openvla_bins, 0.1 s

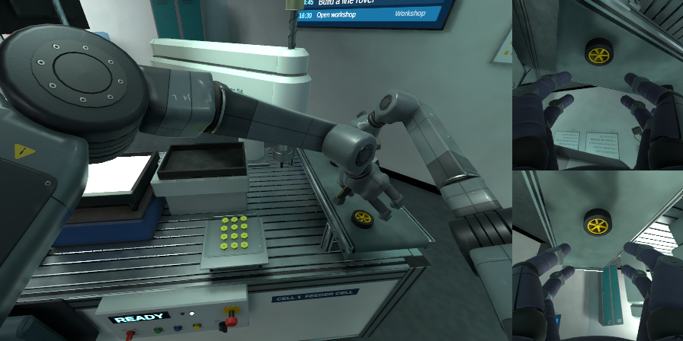R 367 -114 894, -22 31 92, -93 21 -29, 87, tips 22 -54 176, 22 53 176, -22 53 176, -22 -53 176. L 332 80 620, 54 47 70, -49 -50 72, 88, tips 22 54 176, 22 -53 176, -22 -53 176, -22 53 176. Camera 525, 0 -82 -57

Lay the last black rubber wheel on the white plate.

128 130 131 128 128 128 148 128 128 128 128 128 128 128 128 128 128 128 128 130 130 130 128 128 128 148 128 128 128 128 128 128 128 128 128 128 128 128
